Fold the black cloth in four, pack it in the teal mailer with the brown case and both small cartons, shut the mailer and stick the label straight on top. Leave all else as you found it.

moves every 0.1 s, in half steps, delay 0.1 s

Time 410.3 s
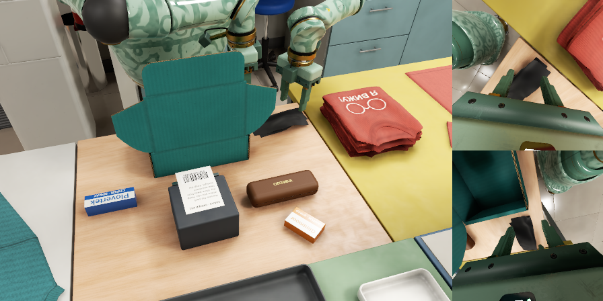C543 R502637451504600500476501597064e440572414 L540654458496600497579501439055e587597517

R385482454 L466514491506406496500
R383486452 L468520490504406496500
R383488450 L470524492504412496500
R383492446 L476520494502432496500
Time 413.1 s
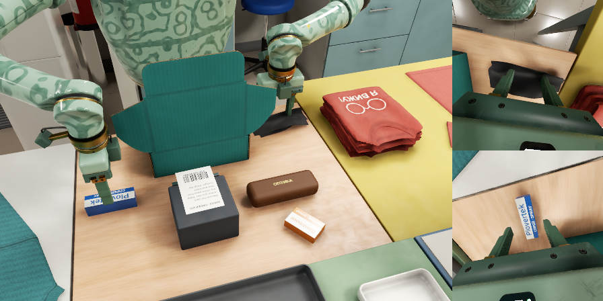C543 R435650381500600500475500597064e372583413 L531662456500600500597500524055e583599507

L504522502
L502514502
hold
R502500500 L502510502
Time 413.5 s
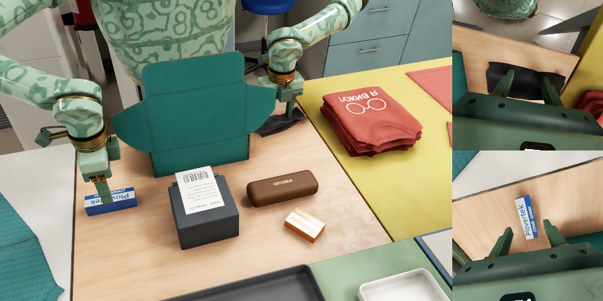C543 R435650381500600500475500597064e372583413 L531664456500600499596501527055e582600507

hold
L502508502
hold
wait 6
L502506502502500498491
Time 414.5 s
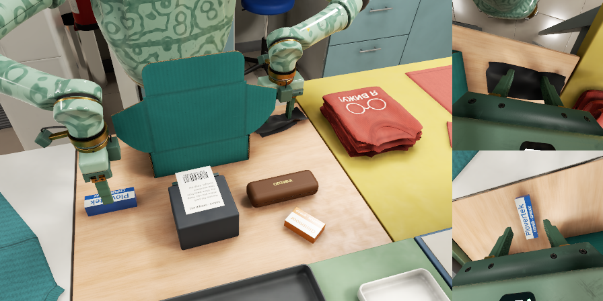C543 R435650381500600500475500597064e372583413 L531663456499600500596501527055e582600507

L502508502
L502508502500500500500
hold
L502508502502500500492
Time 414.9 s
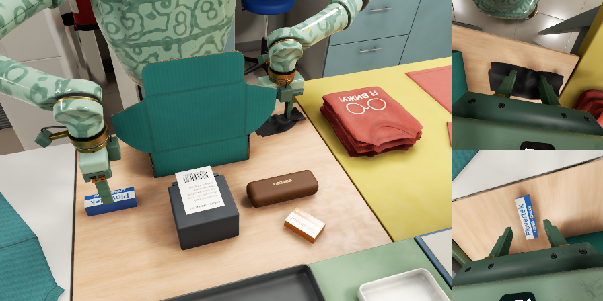C543 R435650381500600500475500597064e372583413 L531663456499600499596501527046e583600507

hold
hold
hold
L502508502500500498492
hold
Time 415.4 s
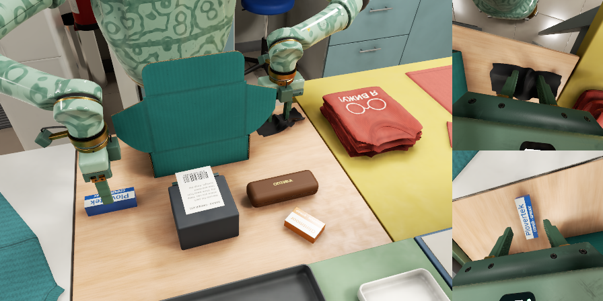C543 R435650381500600500475500597064e372583413 L532663456500600500596500527031e582600507

hold
hold
L500508502502500500492
hold
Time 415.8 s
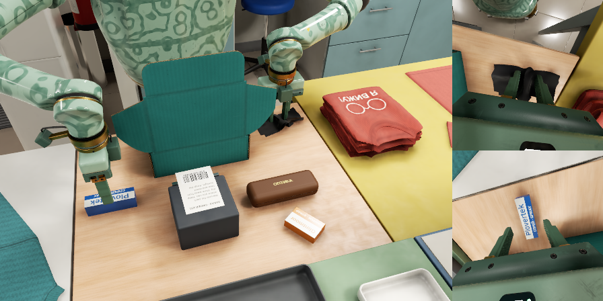C543 R435650381500600500475500597064e372583413 L531663456500600500596500527023e582600507

hold
hold
L502508502500500500492
hold
hold
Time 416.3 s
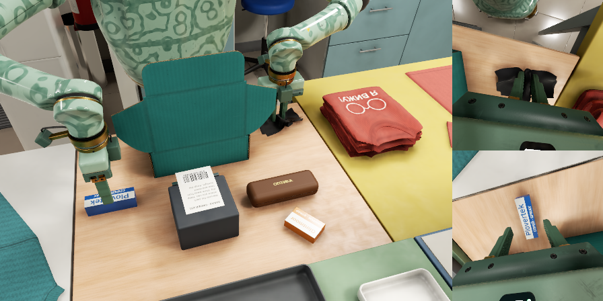C543 R435650381500600500475500597064e372583413 L531663456500600499596501527016e583600507

hold
L502508502502500500492
hold
hold
